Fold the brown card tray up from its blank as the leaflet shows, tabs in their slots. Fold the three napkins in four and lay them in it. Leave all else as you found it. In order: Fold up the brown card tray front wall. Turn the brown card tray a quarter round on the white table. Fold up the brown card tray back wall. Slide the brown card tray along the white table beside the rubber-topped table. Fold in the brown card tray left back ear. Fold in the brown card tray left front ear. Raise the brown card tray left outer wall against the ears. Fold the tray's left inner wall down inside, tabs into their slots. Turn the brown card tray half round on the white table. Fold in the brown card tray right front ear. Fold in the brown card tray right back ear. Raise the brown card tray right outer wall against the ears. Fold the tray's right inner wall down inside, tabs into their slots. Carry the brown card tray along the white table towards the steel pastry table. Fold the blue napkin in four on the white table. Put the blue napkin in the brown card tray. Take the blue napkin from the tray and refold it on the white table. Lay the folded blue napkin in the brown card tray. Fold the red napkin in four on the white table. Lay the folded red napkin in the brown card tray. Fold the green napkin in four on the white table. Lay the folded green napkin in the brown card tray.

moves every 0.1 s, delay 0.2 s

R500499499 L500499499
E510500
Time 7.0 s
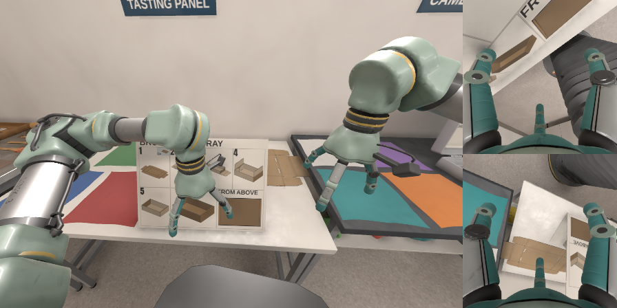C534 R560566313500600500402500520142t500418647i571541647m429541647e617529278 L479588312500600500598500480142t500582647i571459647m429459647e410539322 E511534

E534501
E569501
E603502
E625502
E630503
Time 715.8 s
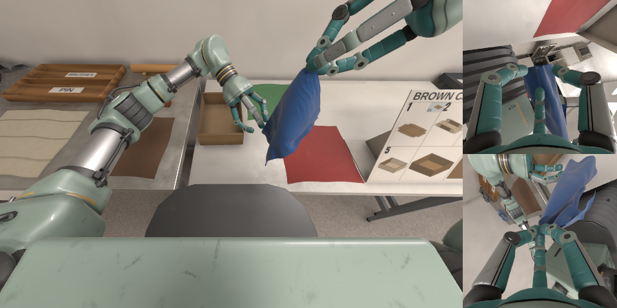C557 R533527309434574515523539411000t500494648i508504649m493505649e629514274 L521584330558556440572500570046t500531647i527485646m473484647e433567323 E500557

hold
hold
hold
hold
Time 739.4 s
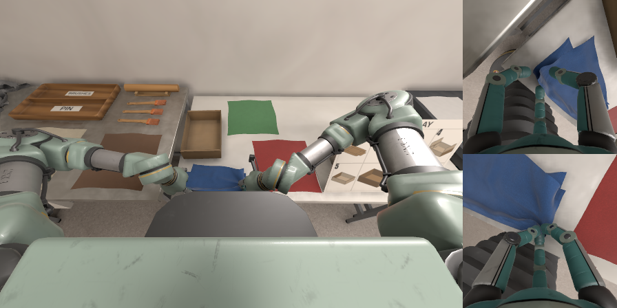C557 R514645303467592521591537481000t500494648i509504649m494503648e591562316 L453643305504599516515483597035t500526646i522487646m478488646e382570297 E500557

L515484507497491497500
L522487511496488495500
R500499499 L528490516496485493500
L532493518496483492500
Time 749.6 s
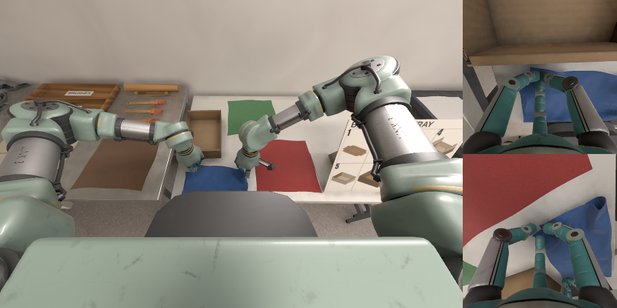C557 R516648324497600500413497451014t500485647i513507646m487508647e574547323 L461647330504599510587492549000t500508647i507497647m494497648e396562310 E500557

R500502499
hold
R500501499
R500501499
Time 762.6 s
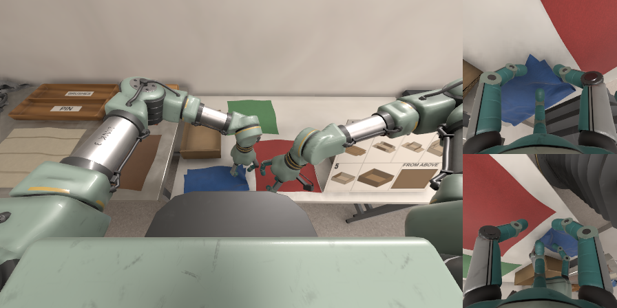C557 R537632306476597505406478475046t500469647i527515647m473516647e613543303 L511644324498600497598501481050t500534647i528484647m471483647e447558325 E500557

L498508499
L498506499
hold
hold
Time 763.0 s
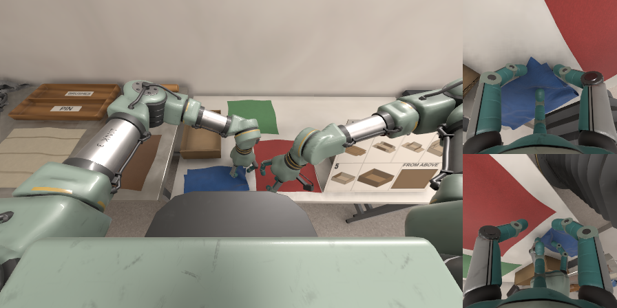C557 R537632306476597505406478475046t500469647i527515647m473516647e613543303 L510647325498600498598502482050t500534647i528484647m471483647e447560325 E500557

hold
hold
hold
hold
L498499499
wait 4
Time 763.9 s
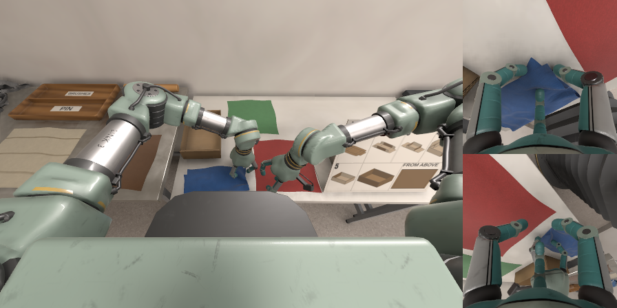C557 R537632306476597505406478475046t500469647i527515647m473516647e613543303 L510648325498600498598502482050t500534647i528484647m471483647e446561325 E500557

hold
L499500499
L499502499
L499503499
L499504499
L499504499
hold
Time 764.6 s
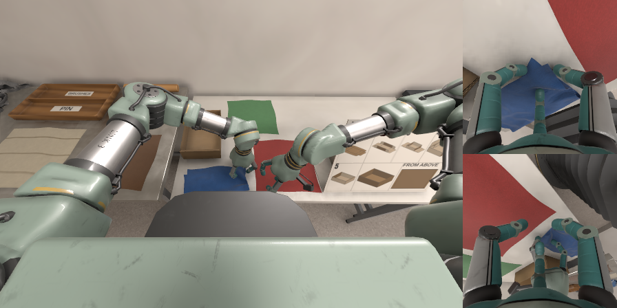C557 R537632306476597505406478475046t500469647i527515647m473516647e613543303 L510649325498600498598502482050t500533647i528484646m471483647e446562325 E500557

L499503499
L499502499t500500501i501500501
hold
hold
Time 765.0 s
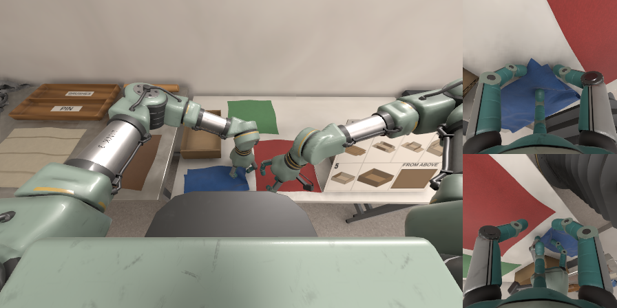C557 R537632307476597505406478475046t500469647i527515647m473516647e613543303 L510649325498600498598501482050t500533646i528483646m471483647e447562325 E500557

hold
Lt500496500i498503500m504502500
Lt500495500i497503500m504503500
Lt500494500i496503500m504503500
Lt500495500i496503500m504503500
Lt500495500i496503500m504502500
L497502498t500495500i496503500m504502500
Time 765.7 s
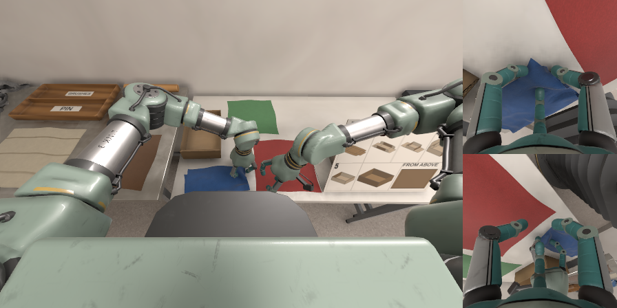C557 R537632307476597505406478475046t500469647i527515647m473516647e613543303 L510649325499600498598501481044t500530647i526485646m474485647e446562325 E500557

Lt500495500i496502500m504502500
Lt500495500i496502500m504503500
Lt500495500i496502500m504503500
Lt500495500i496502500m504503500
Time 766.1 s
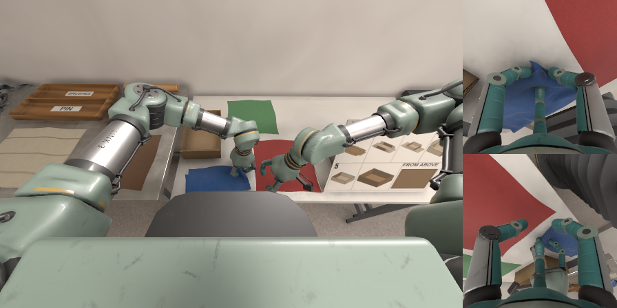C557 R536632307476597505406478475046t500469647i527515647m473516647e612543303 L510649325499600498598501482033t500524647i521488646m479488647e446562325 E500557

L498501499t500495500i496502500m505502500
Lt500495500i496502500m505502500
L498502499500500501500t500495500i496502500m505502500
Lt500495500i496502500m504503500
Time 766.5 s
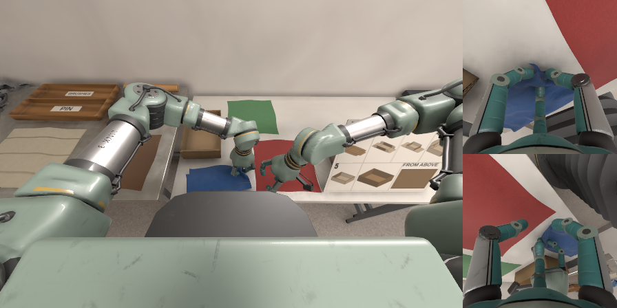C557 R536632307476597505406478475046t500469647i527515647m473516647e612543303 L510649325499600498598501482022t500519647i517490646m483490647e446562325 E500557

Lt500495500i496502500m504503500
Lt500495500i496503500m504503500
L498501499t500495500i496503500m504503500
Lt500494500i495503500m505503500
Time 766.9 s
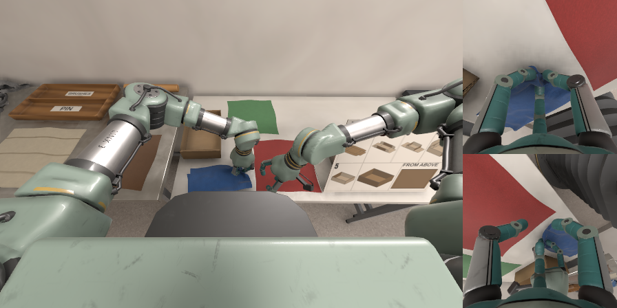C557 R537632307476597505406478475046t500469647i527515647m473516647e613543303 L510649325498600498598501481013t500514647i513492647m487492647e447562325 E500557

L498502499t500496499i494504499m505504499
Lt500499499i494504499m506504499
Lt500494497i494504497m505504497
L498502498t500488495i488507493m511507493
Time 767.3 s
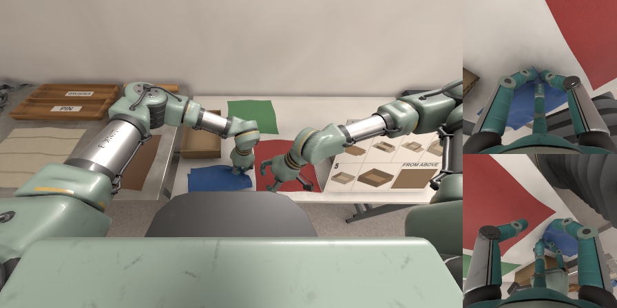C557 R537632307476597505406478475046t500469647i527515647m473516647e612543303 L510648325498600498598501481008t500511648i511493648m490494648e447561325 E500557

Lt500483492i483510489m517510489
Lt500483491i481511487m518511487
Lm517511488
hold
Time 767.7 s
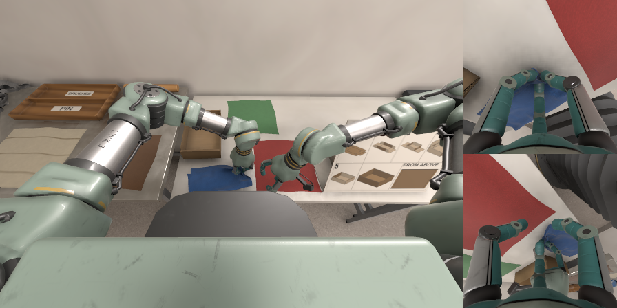C557 R537632307476597505406478475046t500469647i527515647m473516647e612543303 L510648325498600498598502482004t500510647i510493647m493494647e447561325 E500557

hold
Li482512488
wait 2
R496500499500499499500t500501500i498499500m502499500 L497500500495500497500
R492500499500498498500t500505499i494497498m507496498 L497499501490500495500
R489501499500498496500t500503500i497499500m503498500 L496498503485500492500
R488501500500498496500t500503499i496498499m504498499 L495498503484499492500
R488502500500497496500t500507498i491495497m509495497 L495497503483499491500
